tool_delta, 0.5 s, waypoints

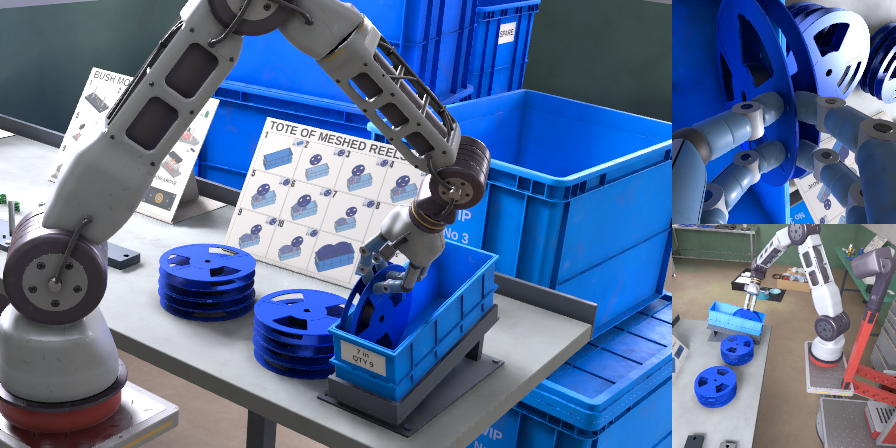R 116 595 1397, -32 83 45, -75 -51 41, 1, tips 18 -7 146, 18 10 146, -18 10 146, -18 -7 145. Base. Camera 802, 3 35 94, 100 -8 0

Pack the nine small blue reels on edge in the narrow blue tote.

R500501492484500500516t500490501i500508500m500508500r500490501 B500500500
